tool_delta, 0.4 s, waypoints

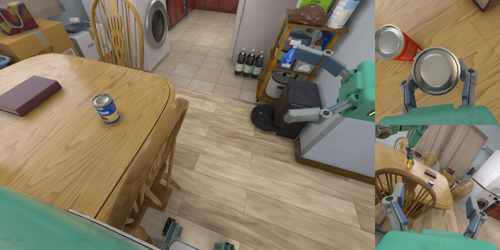R 174 160 231, -93 7 37, 34 -28 90, 116. L -753 440 252, -38 86 35, 68 0 74, 75. Base. Head 20 50. Camera 1302, 0 77 64, 100 0 0

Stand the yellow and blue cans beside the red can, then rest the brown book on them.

R500500500500500500500 L557535534494500508490 B500500500 E501500
